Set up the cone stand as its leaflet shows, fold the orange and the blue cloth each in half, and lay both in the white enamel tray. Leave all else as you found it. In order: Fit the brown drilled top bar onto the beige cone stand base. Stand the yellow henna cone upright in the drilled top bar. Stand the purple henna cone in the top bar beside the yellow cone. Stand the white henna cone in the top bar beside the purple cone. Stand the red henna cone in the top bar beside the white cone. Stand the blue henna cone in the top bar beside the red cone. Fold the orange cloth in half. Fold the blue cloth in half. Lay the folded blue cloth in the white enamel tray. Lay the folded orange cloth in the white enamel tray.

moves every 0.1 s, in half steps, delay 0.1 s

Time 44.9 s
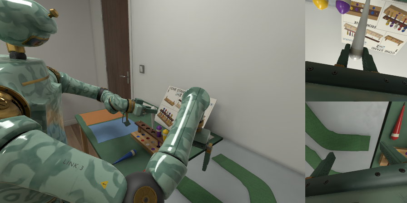C519 R528592353498600499417499555110e492566299 L503576432587529541457500590029e420567472

hold
hold
L500516500e500500500
L500534500e497506499
L500550500e493514497
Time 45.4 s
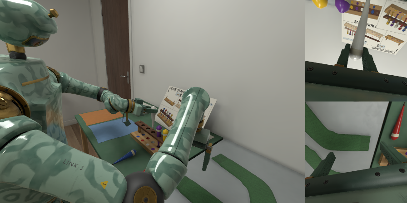C519 R528592353498600499416499555110e492566299 L503577433587529541457501590029e420566473

L498558501e491518494
L497560499e491518494
L499558498e493516493
L499548498e495514493
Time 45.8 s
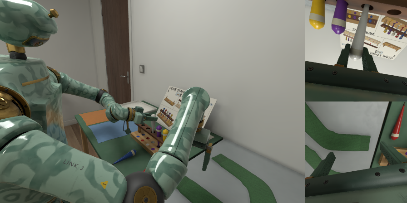C519 R528592353498600499417499555110e492566299 L503589433587529541457500590029e418570472

L499536498e497510495
L497528499e498508497
L497522499e499506496
L498514501
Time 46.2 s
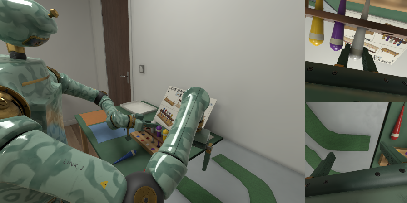C519 R528592353498600499416499555110e492566299 L503597433587529541457500590029e417572471

L500504500
hold
hold
L499500498500500500511
hold
